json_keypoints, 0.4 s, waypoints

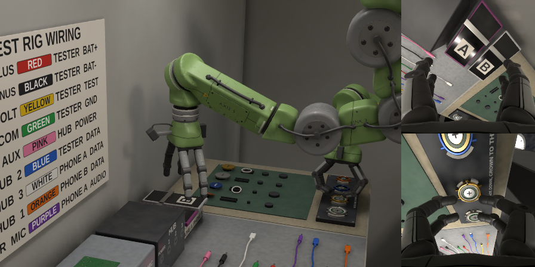R 226 -19 836, -5 24 -97, -98 -21 0, 35, tips 18 -25 131, 18 25 131, -18 25 130, -18 -25 131. L 434 357 932, 1 0 -100, 88 -48 1, 126, tips 18 74 147, 18 -74 147, -18 -74 147, -18 74 147. Base. Camera -363 1279 1412, 61 -74 -29, -77 -64 2
{"right": {"points": [232.8, -47.3, 952.9, 253.2, -13.0, 836.4, 199.7, -24.6, 836.5], "thumb": [18.4, -25.4, 130.8], "index": [18.4, 25.4, 130.7], "middle": [-18.4, 24.8, 130.3], "ring": [-18.4, -25.2, 130.7]}, "left": {"points": [432.8, 357.8, 1052.3, 497.8, 322.3, 932.9, 369.6, 392.3, 931.7], "thumb": [18.4, 74.0, 146.6], "index": [18.4, -74.1, 146.5], "middle": [-18.4, -74.1, 146.5], "ring": [-18.4, 74.1, 146.5]}, "base": [0.0, 0.0, 0.000]}

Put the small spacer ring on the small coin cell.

{"right": {"points": [371.8, -50.8, 968.9, 392.0, -23.0, 850.8, 344.0, -45.9, 849.2], "thumb": [18.4, -24.7, 130.9], "index": [18.4, 24.4, 130.5], "middle": [-18.4, 23.7, 130.3], "ring": [-18.4, -24.8, 131.0]}, "left": {"points": [432.7, 357.9, 1052.3, 497.8, 322.4, 932.9, 369.6, 392.5, 931.6]}}
